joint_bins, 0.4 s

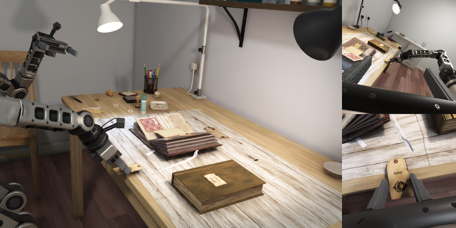R joints 31 105 -50 120 -113 34 39, 420 -450 27, 63 -3 -78, -5 -100 0, 45. L joints 46 30 -9 121 -76 69 -3, 384 62 303, 12 -99 -7, -96 -14 24, 110. Torso joints 234. Camera 31 -1240 516, 54 77 -33, 83 -55 7

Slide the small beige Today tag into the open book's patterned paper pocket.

138 85 184 106 144 200 99 101 128 128 128 128 128 128 128 255 128
